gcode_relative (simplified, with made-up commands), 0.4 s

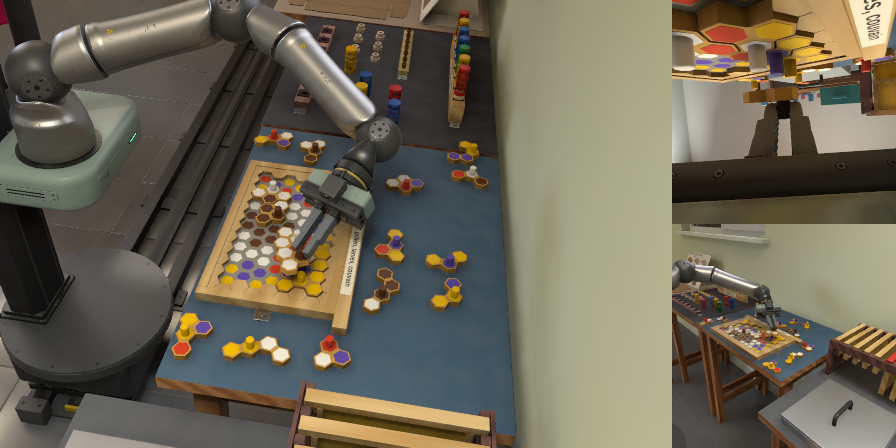R 590 -273 75, -40 -81 -42, 89 -45 0, 11. Base. Camera 700 -995 779, -7 74 -67, 99 14 6

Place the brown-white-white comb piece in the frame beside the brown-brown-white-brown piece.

G91 G1 X-74.4 Y52.0 Z-5.6 A0.1 B0.2 C-22.3 S0.0
